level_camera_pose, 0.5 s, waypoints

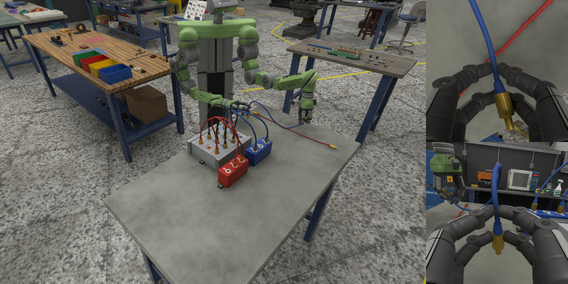R 196 736 1274, 71 -10 -69, -70 -13 -70, 1, tips 18 -10 147, 18 8 146, -18 14 146, -18 -12 145. L 514 772 1201, 4 99 -13, 6 13 99, 3, tips 19 7 147, 18 -12 147, -18 -3 141, -18 7 144. Base. Camera 852, 0 60 80, 100 1 0
R549684569571490431430487430001t500500500i500500500m500500500r500500500 L628693550504599487506513599003t500500500i500500500m500500500r500500500 B500500500

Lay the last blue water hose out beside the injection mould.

R544686563571548449455476414000t500547461i500446441m500445446r500553448 L639693551504600494506506600000t500474485i500536479m500519489r500478487
